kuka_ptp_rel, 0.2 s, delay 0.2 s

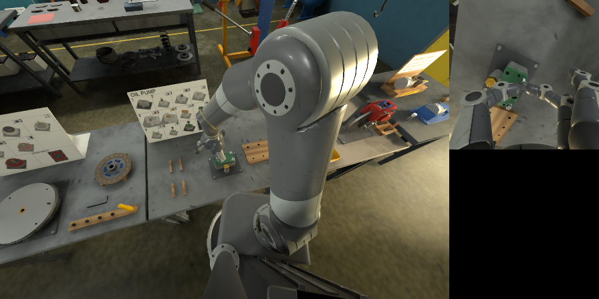R joints -37 18 5 128 -13 40 -14, 366 269 100, 0 0 -100, 68 73 0, 5, tips 0 -16 158, 30 95 176, 0 13 161, -30 99 175. Torso joints 758. Base. Head 8 60. Camera 6 166 790, 50 7 -87, 14 -99 0

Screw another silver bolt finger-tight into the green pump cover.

PTP_REL {A1 -0.14, A2 0.92, A3 -0.06, A4 0.06, A5 0.11, A6 -1.12, A7 0.55}
GRIP(0.0)
